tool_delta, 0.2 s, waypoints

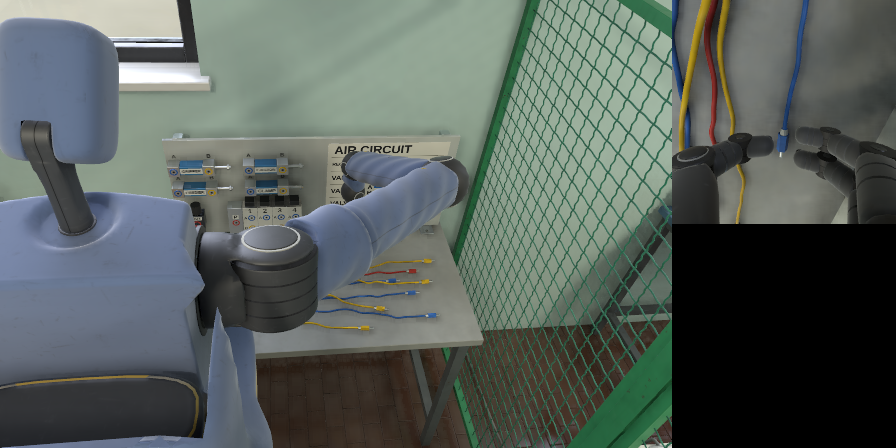R 139 1262 1253, 13 99 2, -23 1 97, 23, tips 0 -23 159, 15 22 160, -15 22 160. Base. Camera 1289, 3 68 74, 100 -5 0

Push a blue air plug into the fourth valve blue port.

R502500515500500500499t500500500i500500500m500500500 B500500500
